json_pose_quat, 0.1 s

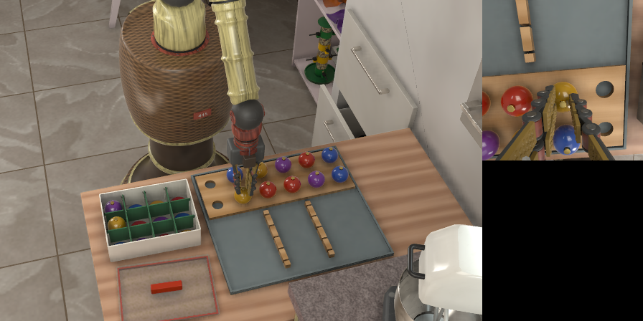R 579 -39 79, 0 0 -100, -20 -98 0, 18. Base. Camera 1717 -641 1557, -61 32 -73, 43 90 3
{"arm": {"position": [0.579, -0.039, 0.079], "rotation": [0.001, -0.995, 0.098, 0.002], "gripper": 0.018}, "base": [0.000, 0.000, 0.000]}

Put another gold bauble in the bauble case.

{"arm": {"gripper": 0.009}}
